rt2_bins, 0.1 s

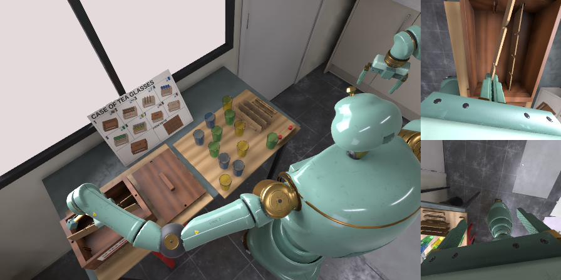R 341 -361 317, 1 0 -100, -74 -67 -1, 110. L 264 766 170, 0 1 -100, 99 13 0, 2. Base. Camera -91 465 1066, 50 -14 -85, -35 -94 -5

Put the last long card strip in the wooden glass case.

0 128 128 128 128 128 128 0 128 129 125 126 127 130 255 128 128 128
